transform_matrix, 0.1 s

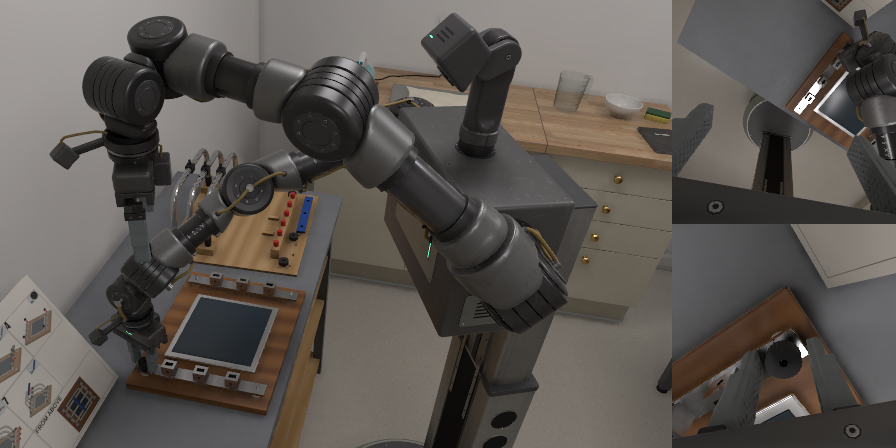R 658 -91 51, 0 0 -100, 73 -68 0, 37. L 594 98 538, 0 0 -100, 0 -100 0, 110. Base. Camera 502 821 1054, -21 -79 -58, -98 21 7
right matrix: 0.681 0.732 0.001 0.658 0.732 -0.681 0.001 -0.091 0.001 0.000 -1.000 0.051; gripper: 0.037
left matrix: 1.000 0.000 0.000 0.594 0.000 -1.000 0.000 0.098 0.000 0.000 -1.000 0.538; gripper: 0.110
base: 0.000 0.000 0.000

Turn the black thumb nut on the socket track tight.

right matrix: 0.357 0.934 0.000 0.658 0.934 -0.357 0.001 -0.091 0.001 0.000 -1.000 0.051
